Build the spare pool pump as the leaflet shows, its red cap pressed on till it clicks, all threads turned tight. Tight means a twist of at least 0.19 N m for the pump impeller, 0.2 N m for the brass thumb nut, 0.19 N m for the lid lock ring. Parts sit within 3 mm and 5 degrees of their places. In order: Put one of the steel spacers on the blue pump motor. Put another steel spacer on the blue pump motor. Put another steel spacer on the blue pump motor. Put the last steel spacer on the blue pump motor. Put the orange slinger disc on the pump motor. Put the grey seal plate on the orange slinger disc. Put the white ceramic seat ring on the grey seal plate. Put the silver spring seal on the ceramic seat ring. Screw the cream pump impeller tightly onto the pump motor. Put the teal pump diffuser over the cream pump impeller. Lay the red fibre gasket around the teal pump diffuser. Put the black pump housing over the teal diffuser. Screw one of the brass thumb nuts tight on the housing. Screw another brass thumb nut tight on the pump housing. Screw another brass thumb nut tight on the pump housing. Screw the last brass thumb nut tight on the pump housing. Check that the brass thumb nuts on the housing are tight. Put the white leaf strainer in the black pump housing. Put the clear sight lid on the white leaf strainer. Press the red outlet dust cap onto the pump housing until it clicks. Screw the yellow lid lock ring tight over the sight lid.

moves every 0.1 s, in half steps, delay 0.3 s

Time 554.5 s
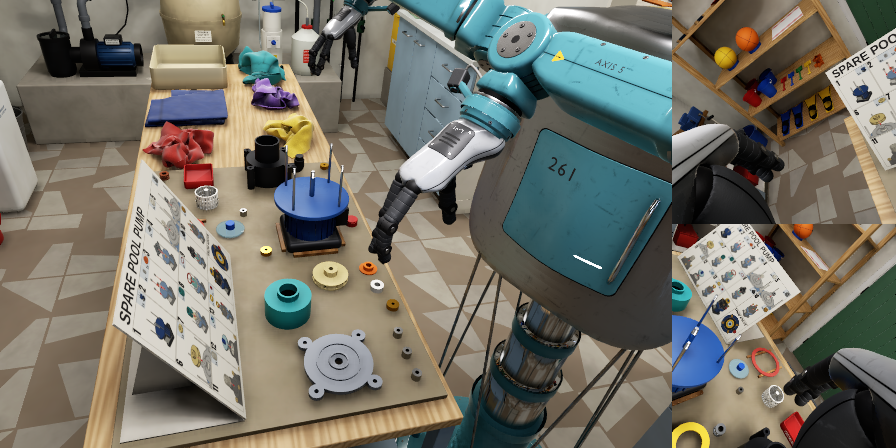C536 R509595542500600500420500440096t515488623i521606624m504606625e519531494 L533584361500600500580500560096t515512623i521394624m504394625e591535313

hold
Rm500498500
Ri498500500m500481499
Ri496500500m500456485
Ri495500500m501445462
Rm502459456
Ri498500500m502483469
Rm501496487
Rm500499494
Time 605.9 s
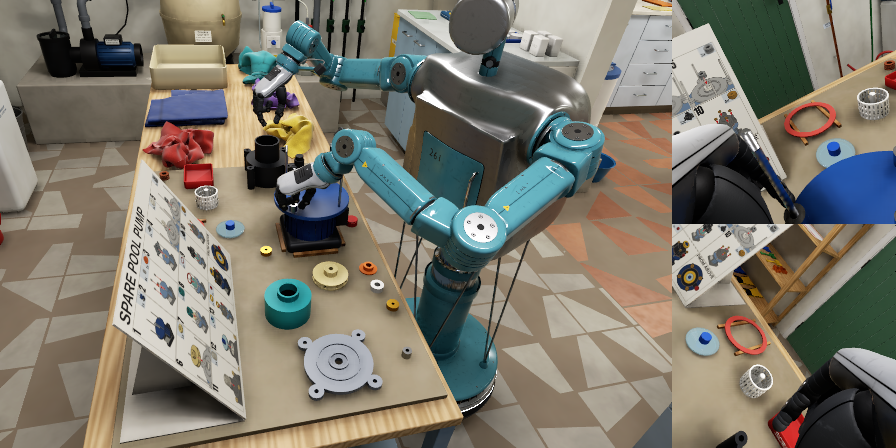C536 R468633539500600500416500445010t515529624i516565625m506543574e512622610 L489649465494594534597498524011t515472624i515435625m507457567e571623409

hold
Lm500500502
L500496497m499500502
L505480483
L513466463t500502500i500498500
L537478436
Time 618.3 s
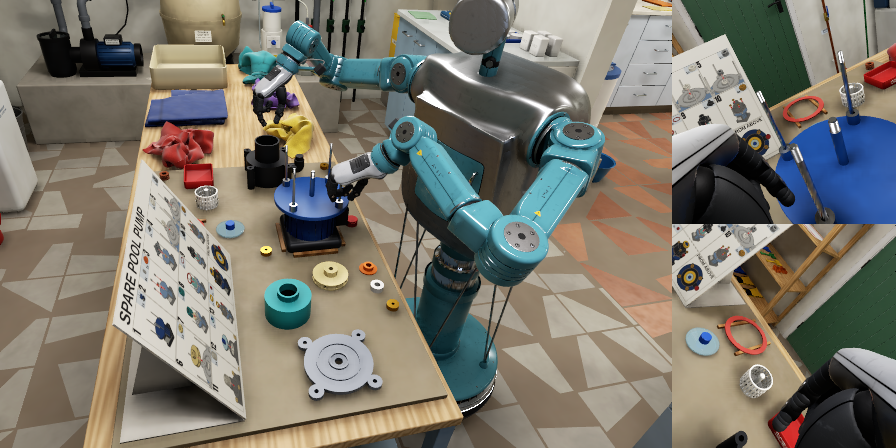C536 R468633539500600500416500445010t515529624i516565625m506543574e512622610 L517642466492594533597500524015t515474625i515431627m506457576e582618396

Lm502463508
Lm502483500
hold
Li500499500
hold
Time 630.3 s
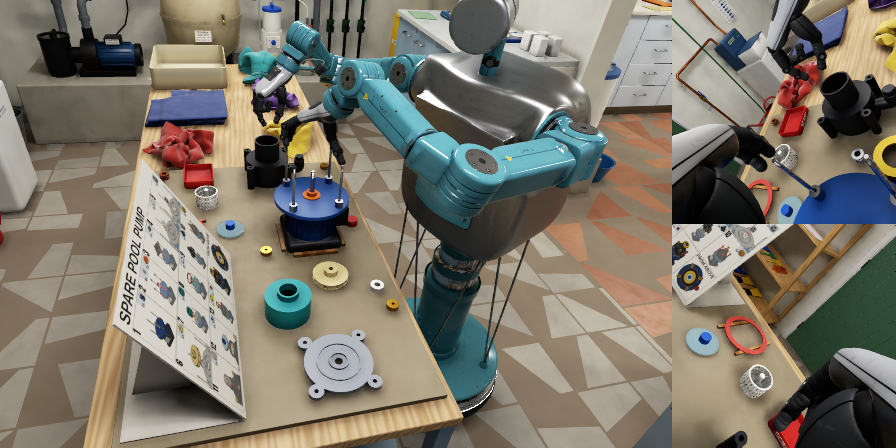C536 R468633539500600500416500445010t515529624i516565625m506543574e512622610 L499624482500600503585501448096t515528614i522377612m505379615e564597414

L493500475500496500500t500495504i500505504
L485500448500490500500t500495504i500505504
L478500417500484500500i500502501m500501500
L473502394500478500500t499500500i500501501m500501500e531498461
L471504381500476500500m500501500
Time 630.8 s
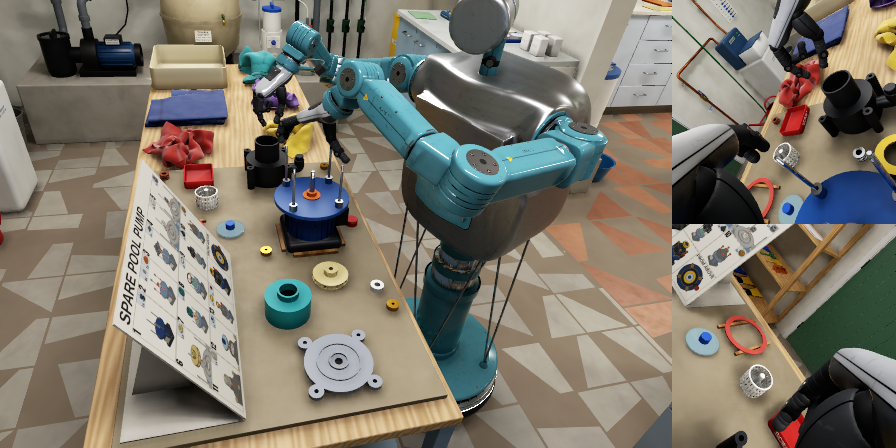C536 R468633539500600500416500445010t515529624i516565625m506543574e512622610 L499624480500600503586501449096t516533610i521374610m504374612e564597413

L475508379499476501500t500498500i500502501m500502501
L484518379499476501500t500500501i500499500m500500501
L494530380499476501500t500498502i500501501m500501501
L505540385499476501500t500496503i500503502m500502500
L515550389500476500500t500501499i500501500m500500499e552522458
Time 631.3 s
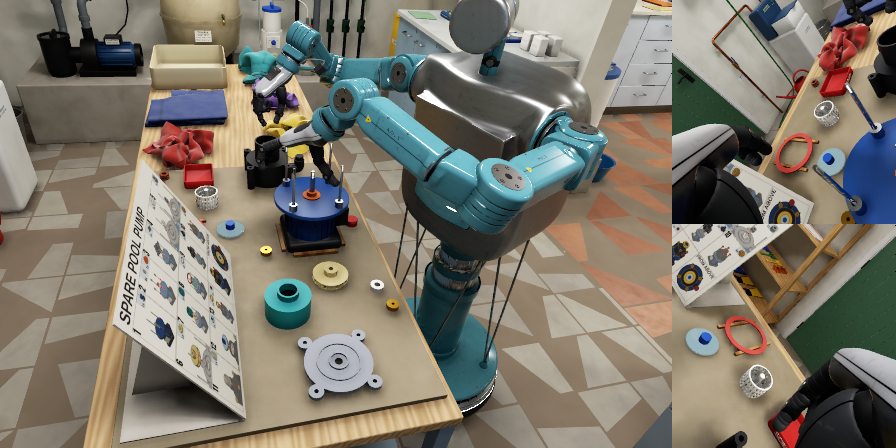C536 R468633539500600500416500445010t515529624i516565625m506543574e512622610 L492625452499600503594501466096t515531611i521376612m504376613e572598403

L525558393499476499500t500502499i500499499
L534562398497476500500
L543564403499476501500m500499500
L552566409499476501500
L559566413500478500500
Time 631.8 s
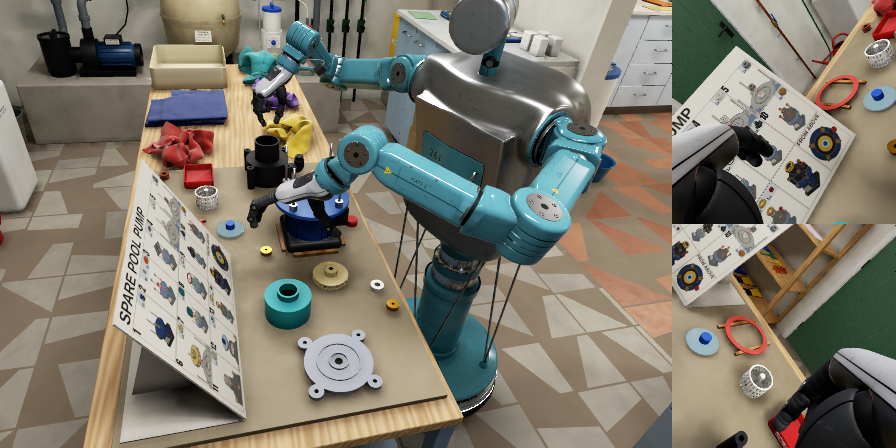C536 R468633539500600500416500445010t515529624i516565625m506543574e512622610 L495638418499600502600501490096t515530612i521377612m504376613e589606390

L560568417499478499500e574522476
L560566420499478499500e571518482
L558562425500478500500e566518487
L547550440500482500500
L532534459499488499500
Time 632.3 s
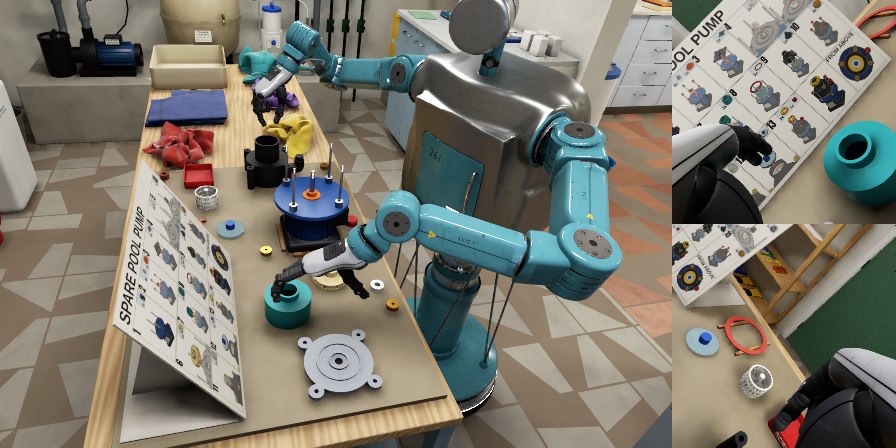C536 R468633539500600500417500445010t515529624i516565625m506543574e512622610 L508654396498600501599502510096t515531612i521377612m504376613e605612384

L515516481
L504506493
hold
hold
L493518507
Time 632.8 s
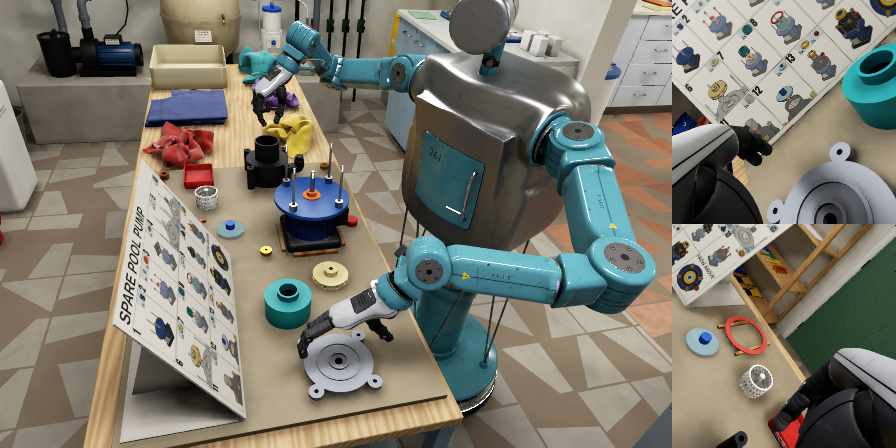C536 R468633539500600500416500445010t515529624i516565625m506543574e512622610 L519665383498600500597502523096t515531612i521377612m504376613e616616382

L488538513499500501500
L488550513
L489548512
L495544509
L499536504
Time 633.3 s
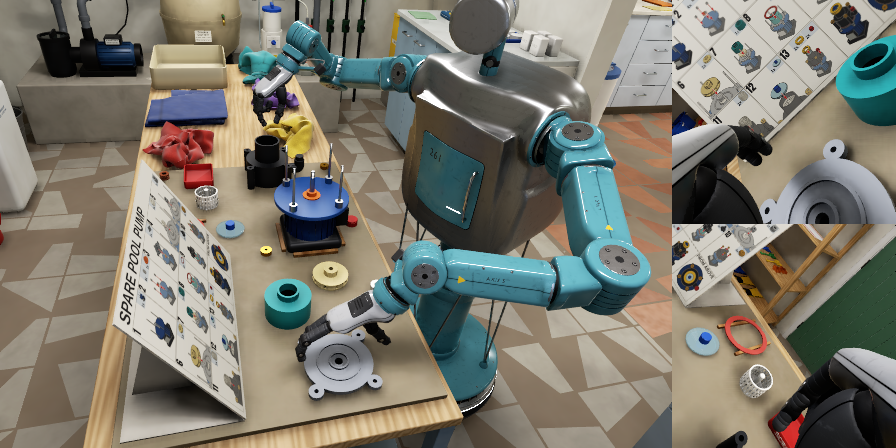C536 R468633539500600500416500445010t515529624i516565625m506543574e512622610 L518670384498600500597502523096t515531612i521377612m504376613e615618382

L499520501
hold
hold
Lt500497502i500502502m500503502
Lt500495503i500504503m500505504
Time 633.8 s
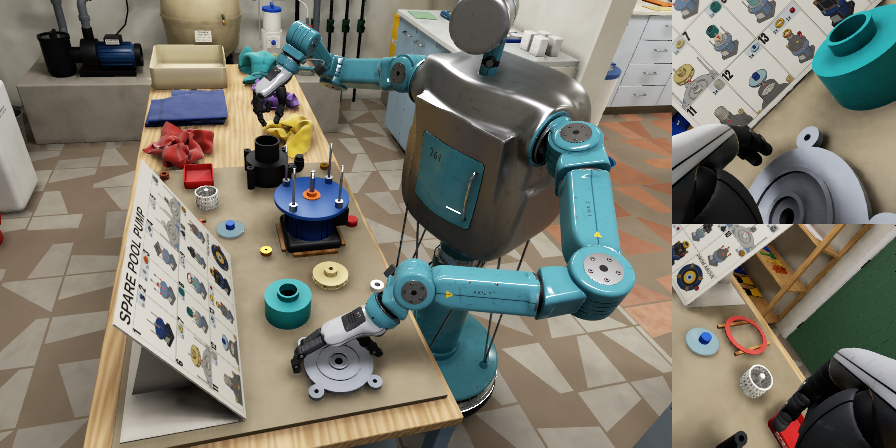C536 R468633539500600500416500445010t515529624i516565625m506543574e512622610 L516680385498600500597503523096t515531612i521377612m504376613e613623384

Li500504504
Li500505504m500505504
Lt500498501i500505504m500505504
Lt500504497i500507504m500505503
Lt500504497i500507504m500505503
Li500506504m500505503
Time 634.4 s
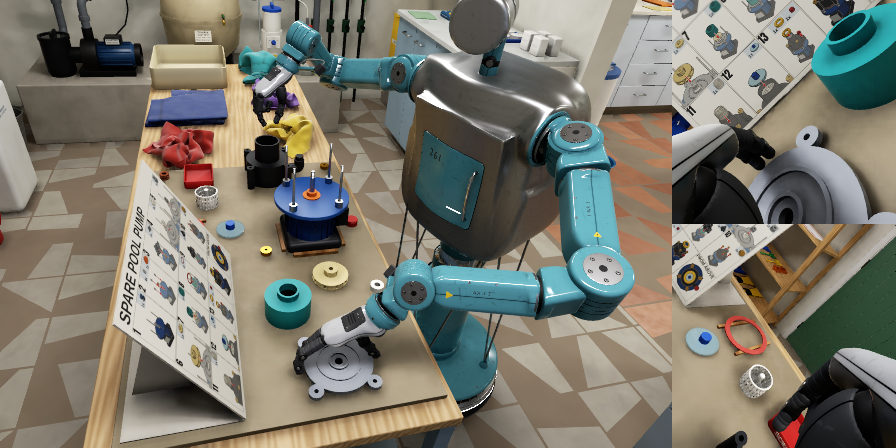C536 R468633539500600500416500445010t515529624i516565625m506543574e512622610 L516680385497600499597503523096t515526615i521381616m504381618e613623384

Lt500502499i500501500m500505503
Lt500502499i500499499m500505503
Lm500505502
Lt500499500i500502501m500501500
Lt500494504i500507503m500502500
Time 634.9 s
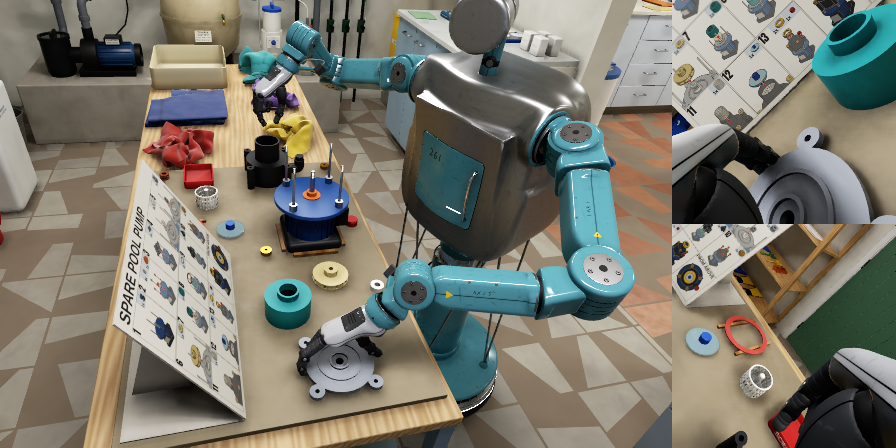C536 R468633539500600500416500445010t515529624i516565625m506543574e512622610 L516680385497600499597503523096t515530612i521389621m504389623e613623384

Lt500488507i500511504m500504500
Lt500484508i500513504m500506501
Lm500507501
Lt499485505i499517505m500513503
hold
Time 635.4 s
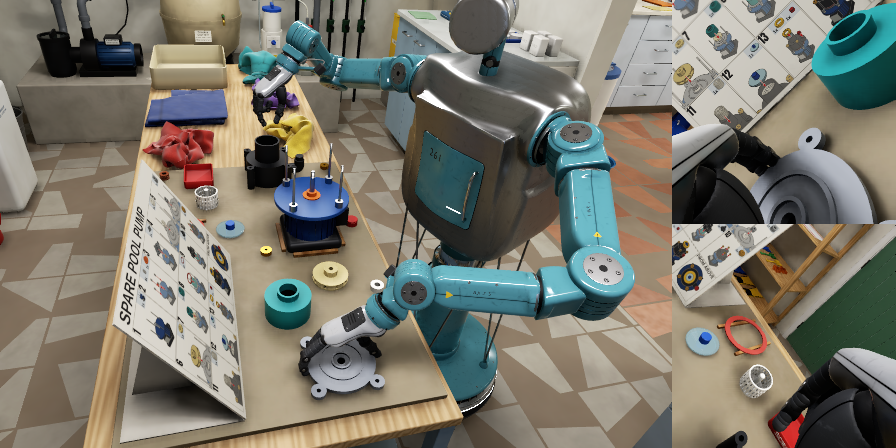C536 R468633539500600500416500445010t515529624i516565625m506543574e512622610 L516680385498600499597503523096t516526616i521392622m504391624e613622384

Lt498486504
hold
hold
L500476503t496488504i499518505m502514502
L500446508
L500414524t499484505i499517505m501512501e498462490
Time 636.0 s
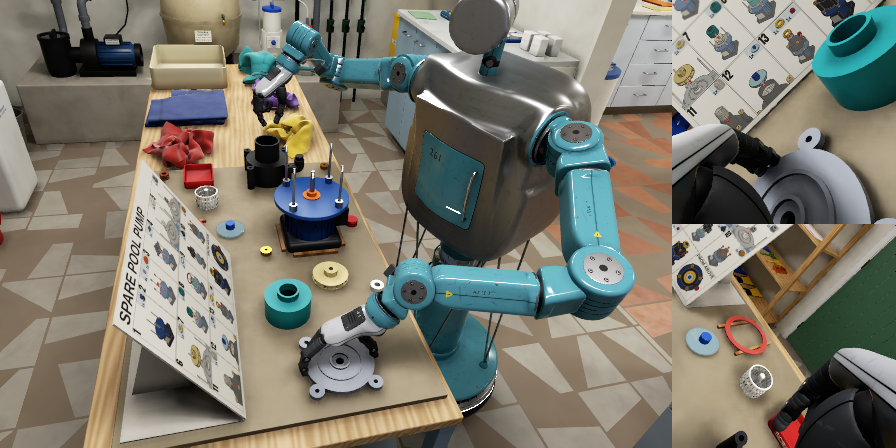C536 R468633539500600500416500445010t515529624i516565625m506543574e512622610 L516679386498600499597502523096t517523617i522391623m503391625e613622384

L499392543t501484504i500510501m499507499e493454490
L498382550t502505500i500493498m499499499e487452493
L499404543t501506500i500492497m500503499
L499452521t500505500i500493498m500504500
Lt500498501i500500499
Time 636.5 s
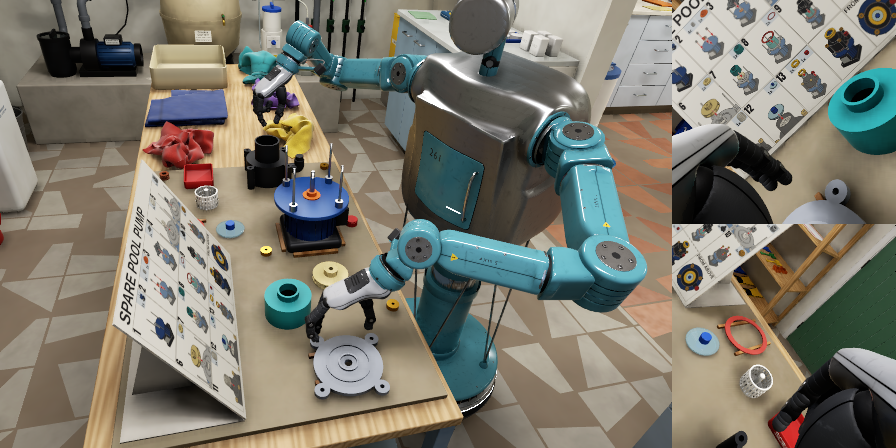C536 R468633539500600500416500445010t515529624i516565625m506543574e512622610 L516656393497600499597503523081t515505624i521412628m504407626e612613382

Lt500496501i500503500m500505500
L500500500t500495501i500504500m500505500
Lt500494501i500504500m500505500
Lt500494500i500504500m500505500
Li500504500m500505500
